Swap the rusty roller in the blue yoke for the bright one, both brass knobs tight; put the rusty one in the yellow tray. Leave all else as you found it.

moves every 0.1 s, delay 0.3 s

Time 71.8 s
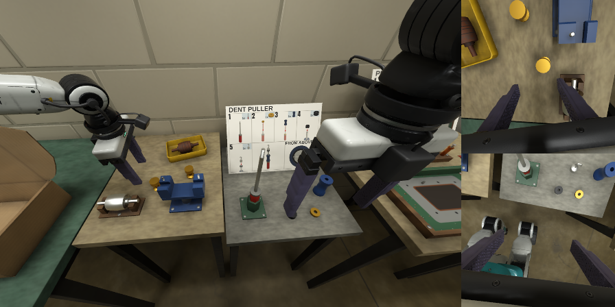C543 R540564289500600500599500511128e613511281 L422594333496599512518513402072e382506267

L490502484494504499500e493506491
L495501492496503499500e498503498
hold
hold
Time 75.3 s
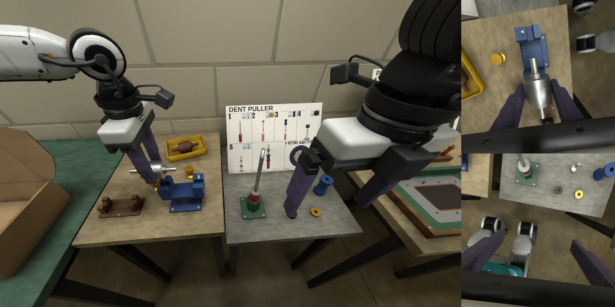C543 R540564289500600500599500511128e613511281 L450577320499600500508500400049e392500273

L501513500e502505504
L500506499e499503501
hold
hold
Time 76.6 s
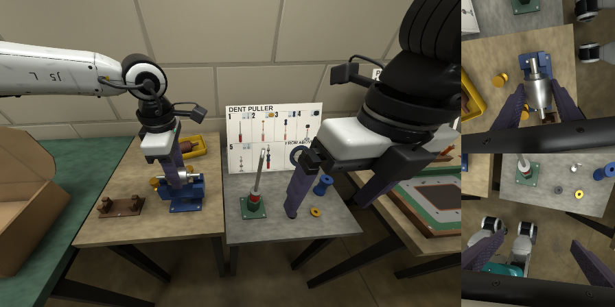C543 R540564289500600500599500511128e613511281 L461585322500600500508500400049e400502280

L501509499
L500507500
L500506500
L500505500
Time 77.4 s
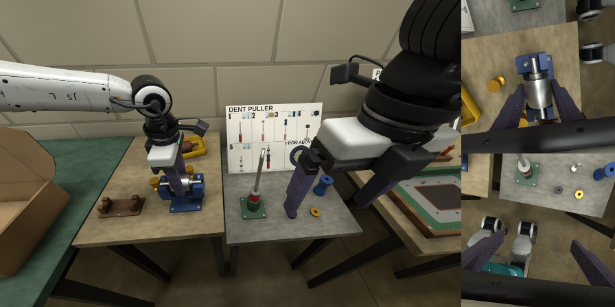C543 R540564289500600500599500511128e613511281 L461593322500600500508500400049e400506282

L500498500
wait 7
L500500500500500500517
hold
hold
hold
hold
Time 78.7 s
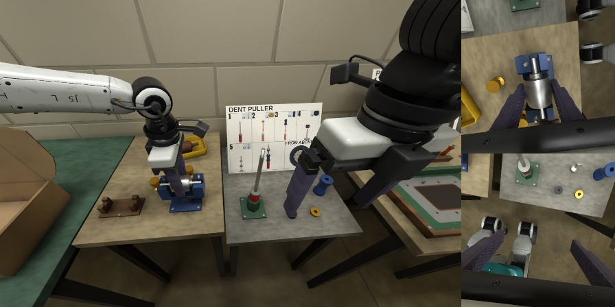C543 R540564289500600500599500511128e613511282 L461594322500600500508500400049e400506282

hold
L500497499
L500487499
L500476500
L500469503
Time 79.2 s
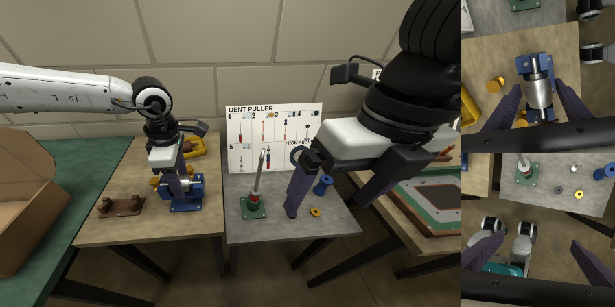C543 R540564289500600500599500511128e613511282 L461594322500600500508500400066e400506282

L499468510500500500490
L498478527
L496493543
L496513550
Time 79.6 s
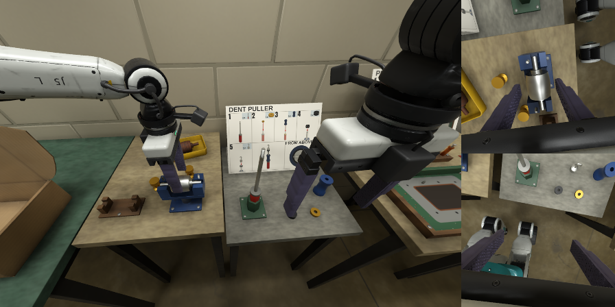C543 R540564289500600500599500511128e613511282 L461585322500600500508500400066e400503280

L496528547
L497536532
L498536518
L499529508
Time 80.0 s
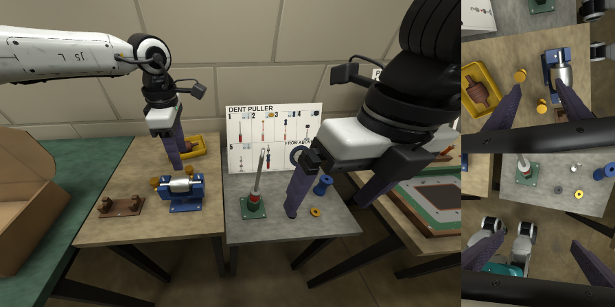C543 R540564289500600500599500511128e613511282 L459581338500600499508499400066e407505285

L500519503
L500508501
hold
hold
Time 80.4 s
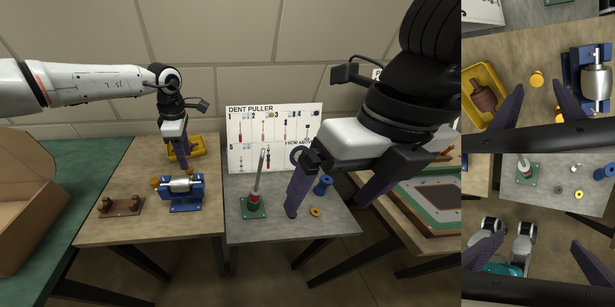C543 R540564289500600500599500511128e613511281 L459595348500600499507499400056e412515290

L500509500500500500492
L500518501
L500521501
L500518500
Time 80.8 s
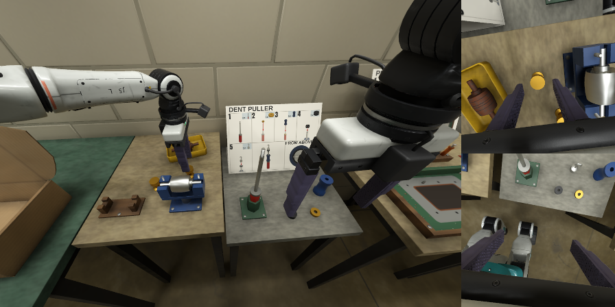C543 R540564289500600500599500511128e613511282 L459597348500600500508500400056e412515290

L500514499
L500510500
L500506500
L500502500500500500470
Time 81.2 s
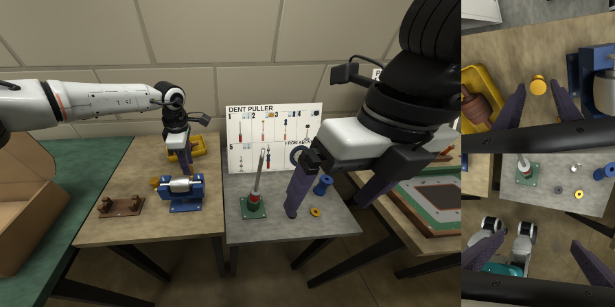C543 R540564289500600500599500511128e613511281 L459605348500600500508500400048e413519291

hold
hold
hold
hold
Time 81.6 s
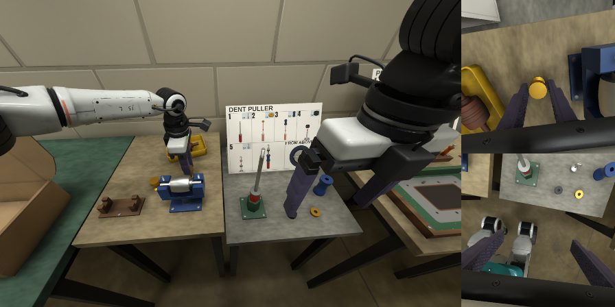C543 R540564289500600500599500511128e613511282 L459608348500600500508500400032e413521292

hold
L501488500
L501474499500499500500
L503459496500497500500
L506449491500497501500
L512445482500497500500e500466490
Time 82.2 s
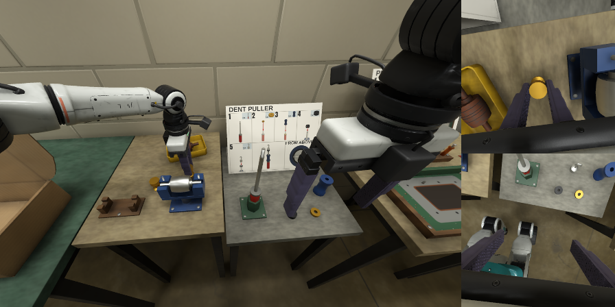C543 R540564289500600500599500511128e613511281 L459605348500600500508500400031e413520291

L517447474500497500500
L521456466499497500500
L523468463499497500500
L521488468499497500500
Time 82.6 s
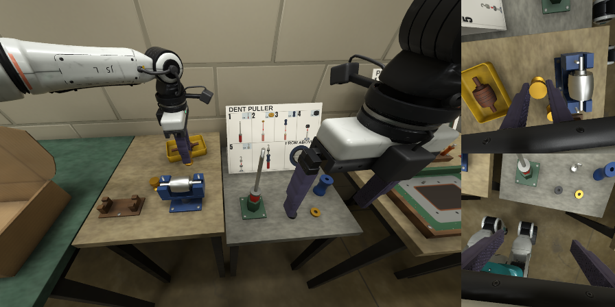C543 R540564289500600500599500511128e613511281 L463583342500600501512501401031e412508288

L516505475
L509513486
L503513496
L501509500
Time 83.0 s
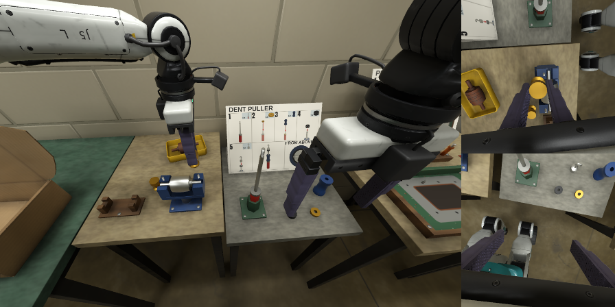C543 R540564289500600500599500511128e613511282 L472573328500600500517500401031e411498284

hold
hold
hold
L500501500
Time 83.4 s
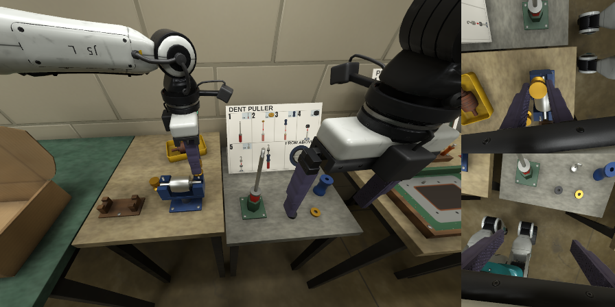C543 R540564289500600500599500511128e613511281 L473577326500600500517500401031e412499284

L500503500
L499505500
L499505500
L500504500
L500504500
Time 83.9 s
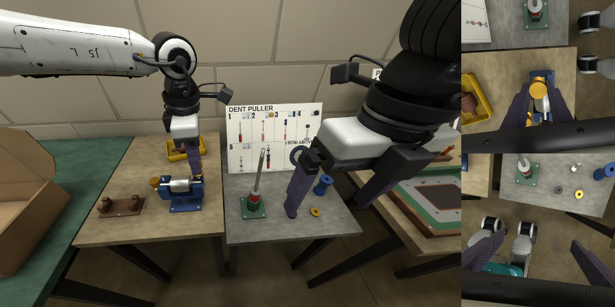C543 R540564289500600500599500511128e613511282 L473578326500600500517500401031e412500284

L500505500
L500505499
L500504499
L500503500
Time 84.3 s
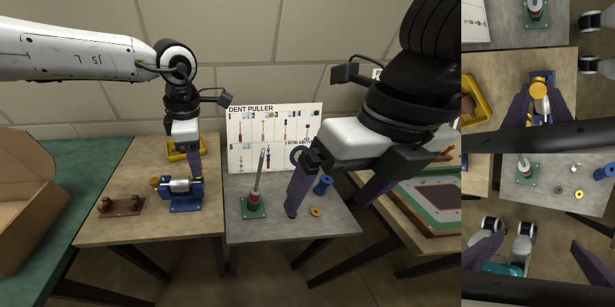C543 R540564289500600500599500511128e613511282 L473581326500600500517500401031e411501285

hold
L500502500
hold
hold
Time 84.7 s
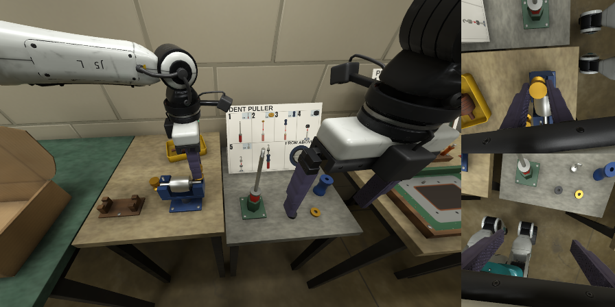C543 R540564289500600500599500511128e613511282 L473582326500600500517500401031e411501285

L500502500500523500500
L500502500500546500500
L500502500500556500500
L501502500500558500500
L501502500500560500500
L501502500500560500500
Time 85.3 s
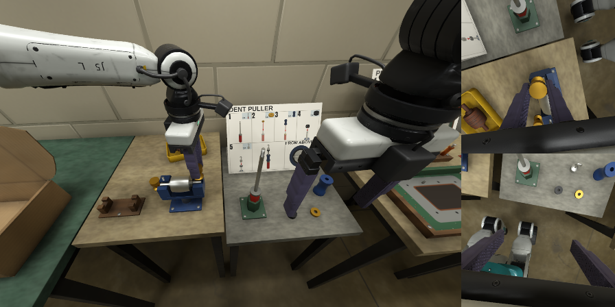C543 R540564289500600500599500511128e613511282 L473582326500600500484500401031e411503286

L501502500500560500500e498508502
L501502500500560500500
L501502500500560500500
L501502500500560500500
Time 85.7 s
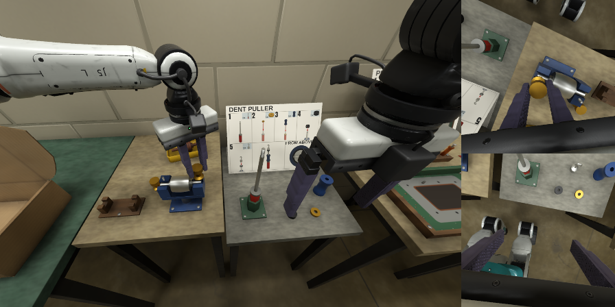C543 R540564289500600500599500511128e613511282 L473582326500600500414500449031e409508287

L501501499500560500500
L501501499500560500500
L501501499500560500500e500506502
L501501499500560500500
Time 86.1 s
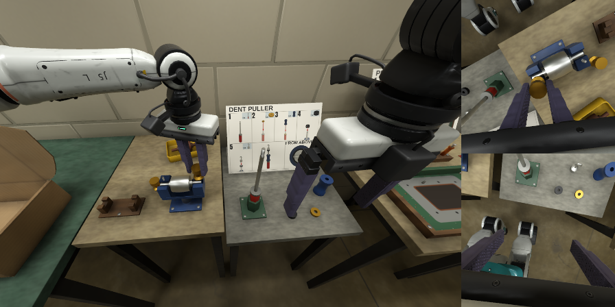C543 R540563289500600500599500511128e613511282 L473582326500600500406500535031e408512288

L501501499500560500500
L501501499500560500500
L501501499500560500500
L501501499500560500500
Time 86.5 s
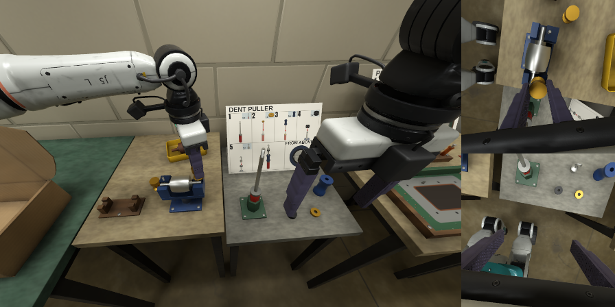C543 R540564289500600500599500511128e613511282 L473582326500600500469500595031e408515288

L501501499500560500500e501503501
L501501499500560500500
L500501499500560500500
L500501499500560500500
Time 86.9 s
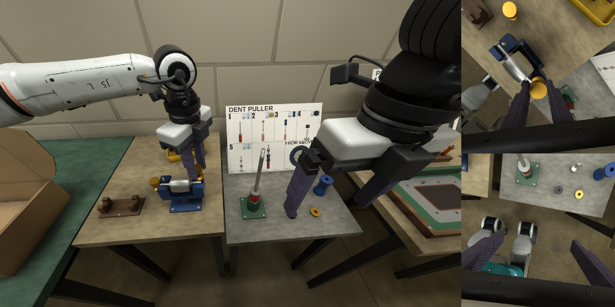C543 R540564289500600500599500511128e613511282 L473582326500600500554500584031e407518289

L500501499500560500500
L500501499500559500500
L500501499500558500500
L500501499500553500510
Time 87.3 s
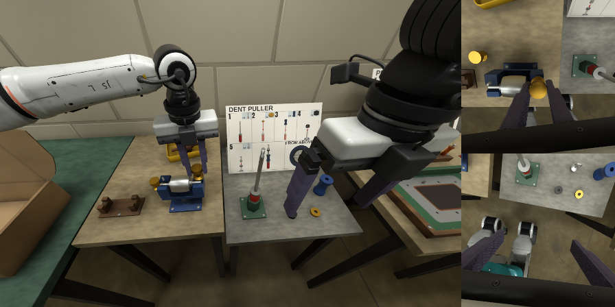C543 R540563289500600500599500511128e613511281 L473582326500600500599500511031e407520289

L500501499500533500509e500500500
L500501499500508500500
L500501499500478500500
L500500501500453500500
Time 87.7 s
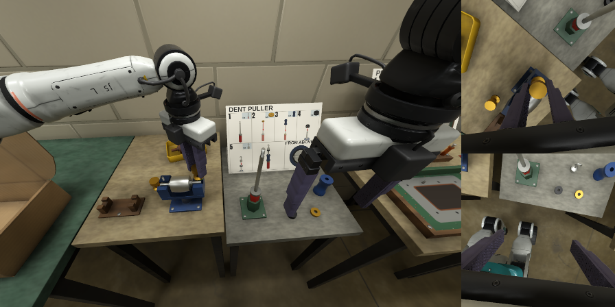C543 R540563289500600500599500511128e613511281 L473582326500600500574500433031e407523290

L500500501500443500500
L500500500500441500500
L500500500500441500500
L500500500500441500500e501492499
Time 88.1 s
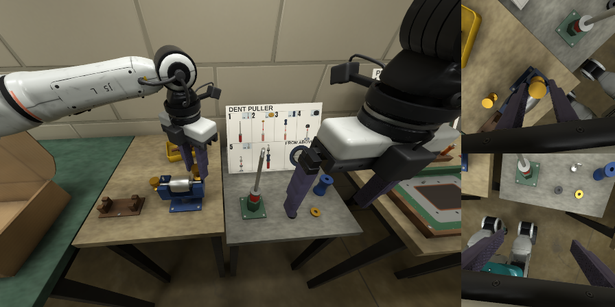C543 R540563289500600500599500511128e613511282 L473583325500600500583500444040e407522290

L500500500500441500500
L500499500500441500500
L500500500500441500500
L500500500500441500500
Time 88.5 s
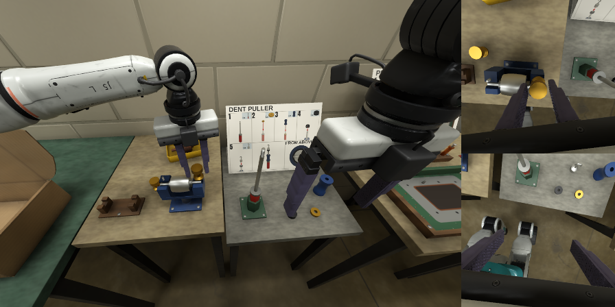C543 R540563289500600500599500511128e613511281 L473583325500600500592500539040e407519289

L500500500500441500500
L500499500500441500500e500491498
L500500500500441500500
L500500500500441500500
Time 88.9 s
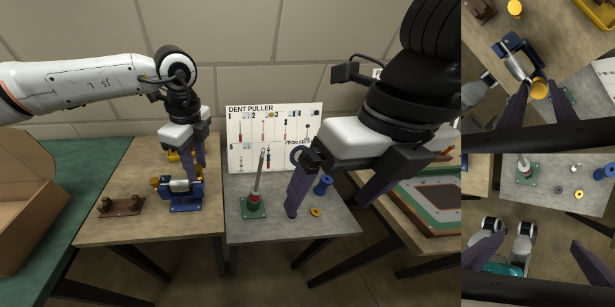C543 R540563289500600500599500511128e613511282 L473583325500600500538500593040e407517289

L500500500500441500500
L500500500500441500500
L500500500500441501500e502490498
L500500500500441501500
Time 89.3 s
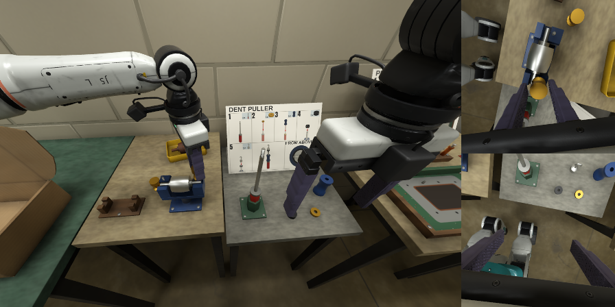C543 R540564289500600500599500511128e613511282 L473583326500600500443500582040e408514288

L500500500500441500500
L500500500501441500500
L500500500501441500500
L501499500500441500500e504488497
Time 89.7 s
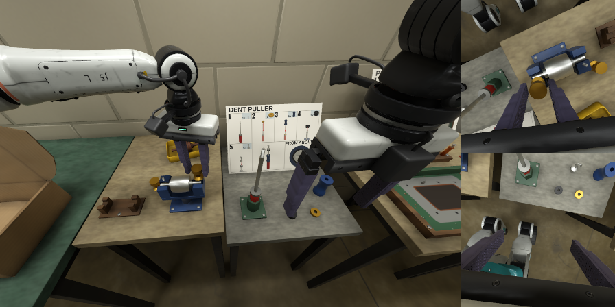C543 R540564289500600500599500511128e613511282 L473583326499600499400500507040e409511288

L500499500500441500500
L500500500500441500500
L500500500500441500500
L500500500500445500478
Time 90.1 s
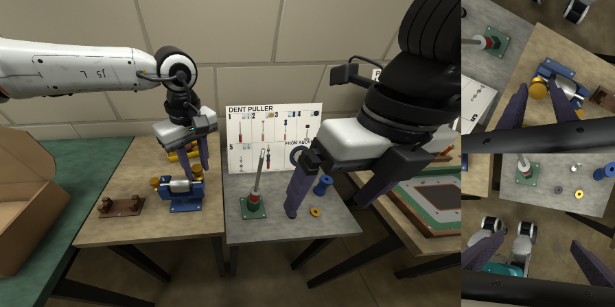C543 R540564289500600500599500511128e613511282 L473583326500600500432500427040e409507287

L500500500500465500500
hold
hold
hold
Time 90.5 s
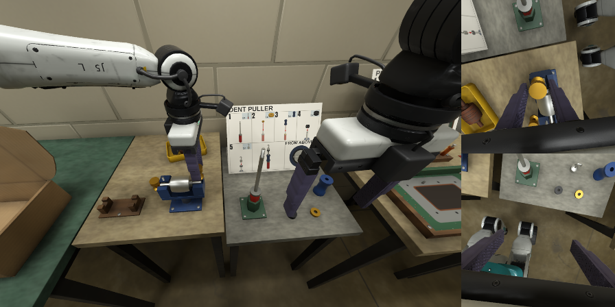C543 R540564289500600500599500511128e613511282 L473583326500600500512500401040e411502285

hold
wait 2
L500500499499524500500
L500500499499549500500
L500500499500559500500
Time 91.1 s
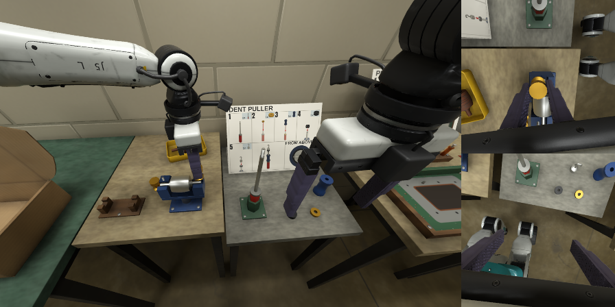C543 R540564289500600500599500511128e613511281 L473583326500600500522500403031e411502285

L500500499500559500500e497508502
L500500499499559500500
L500500499499559500500
L500500499500559500500
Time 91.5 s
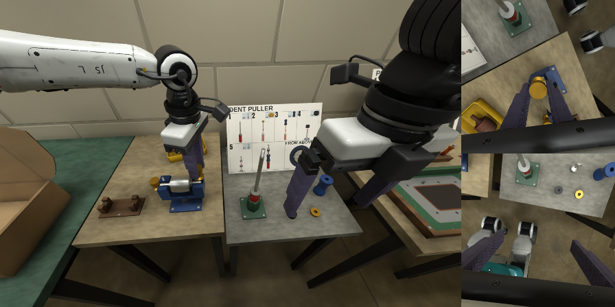C543 R540564289500600500599500511128e613511281 L473583326500600500476500403031e410505286

L500500499500559500500
L500500499499559500500
L500500499500559500500
L500500499500560500500e500506502
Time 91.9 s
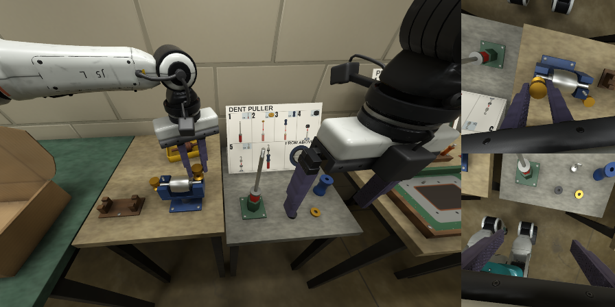C543 R540564289500600500599500511128e613511281 L473582326500600500405500468031e408509287

L500500499500560500500
L500500499500559500500
L500500499500559500500
L500500499500559500500
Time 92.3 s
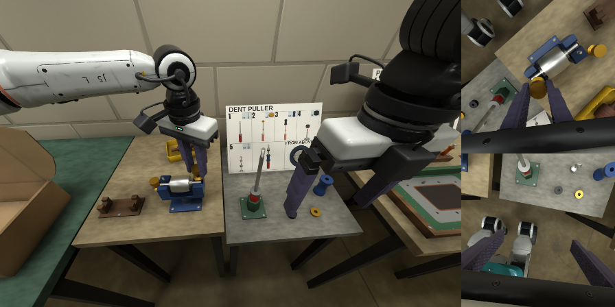C543 R540564289500600500599500511128e613511281 L473583326500600500416500554031e408513288

L500499499500559500500
L500499499500559500500e501503501
L500499499500559500500
L500499499500559500500
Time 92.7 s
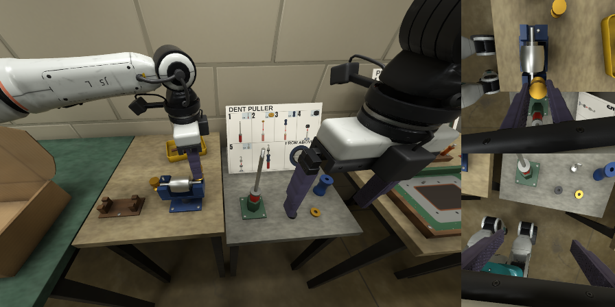C543 R540564289500600500599500511128e613511281 L473583326500600500488500599031e407516289

L500499499500559500500
L500499499500559500500
L500499499500559500500
L500499499500559500500
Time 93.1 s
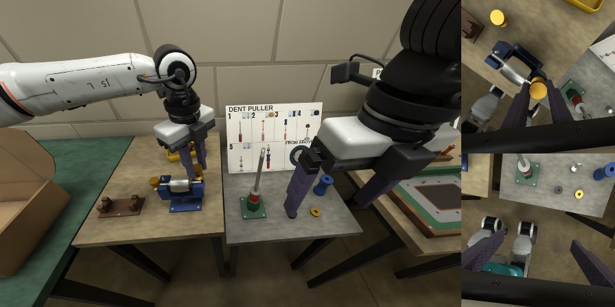C543 R540563289500600500599500511128e613511281 L473582326500600500570500572031e407518289

L500499499500560500500e499502500
L500499499500560500500
L500499499500555500510
L500499499500534500509
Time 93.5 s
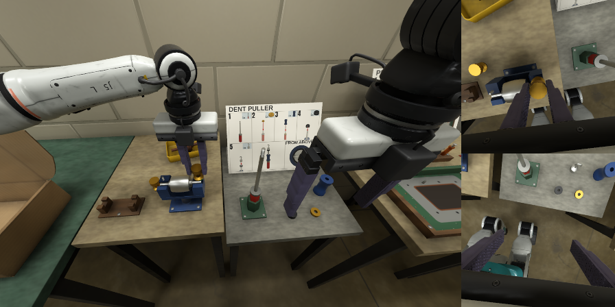C543 R540563289500600500599500511128e613511281 L473582326500600500600500491031e407521290

L500499499500509500500
L500499499500478500500
L500500500500453500500
L500500501500442500500e500494499
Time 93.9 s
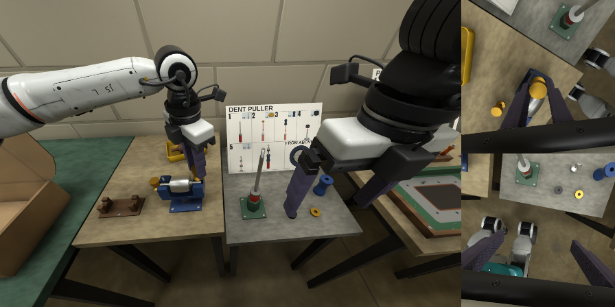C543 R540564289500600500599500511128e613511281 L473583326500600500568500426037e407523290

L500500501500441500500
L500500500500441500500
L500500500500441500500
L500500500500441500500
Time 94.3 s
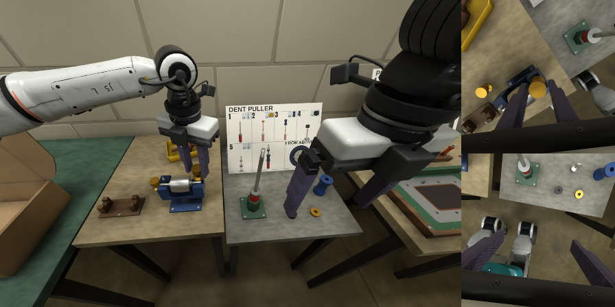C543 R540564289500600500599500511128e613511281 L473582325500600500596500474040e408521290

L500500500500441500500e501492499
L500500500500441500500
L500500500501441500500
L500500500500441500500
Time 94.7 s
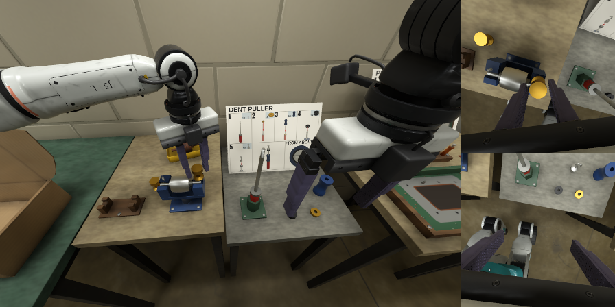C543 R540564289500600500599500511128e613511282 L473582326500600500581501558040e408520290

L500499500500441500500
L500500500500441500500
L500500500500441500500e501491498
L500500500500441500500
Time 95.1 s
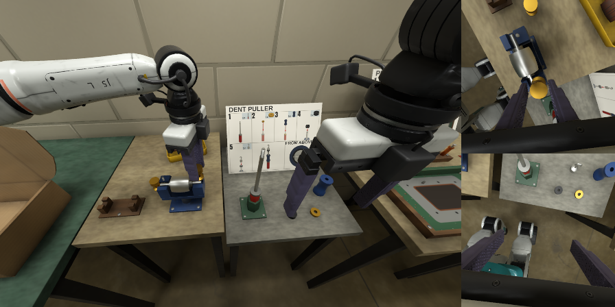C543 R540564289500600500599500511128e613511282 L473583326500600500506500600040e408517289

L500500500501441500500
L500500499500441500500
L500500500500441500500
L500500501500441501500
